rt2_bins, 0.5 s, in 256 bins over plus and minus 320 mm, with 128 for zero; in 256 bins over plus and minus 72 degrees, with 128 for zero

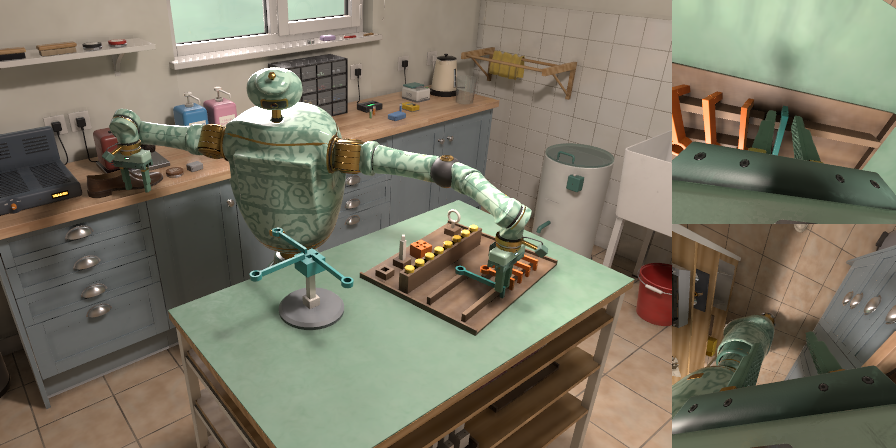R 336 -392 185, -2 0 -100, 1 -100 0, 60. L 353 749 50, 0 0 -100, 90 -44 0, 24. Base. Camera 1688 721 904, -84 -28 -47, -31 95 -1

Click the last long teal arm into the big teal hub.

0 128 128 128 128 128 128 116 128 128 128 128 128 128 255 128 128 128
